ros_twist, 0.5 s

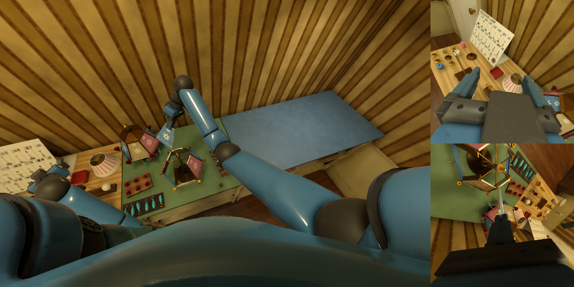R 558 188 392, -16 45 -88, -80 46 39, 3. L 349 648 386, 47 76 -46, 85 -52 1, 94. Base. Camera 100 -4 934, 54 -3 -84, -6 -100 0

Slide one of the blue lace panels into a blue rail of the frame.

right_twist: {linear: {x: -0.188, y: 0.085, z: -0.079}, angular: {x: -0.25, y: 0.00, z: -0.29}}
right_gripper: {position: 0.000}
left_twist: {linear: {x: 0.000, y: 0.000, z: 0.000}, angular: {x: 0.00, y: 0.00, z: 0.00}}
left_gripper: {position: 0.094}
cmd_vel: {linear: {x: 0.000, y: 0.000}, angular: {z: 0.000}}
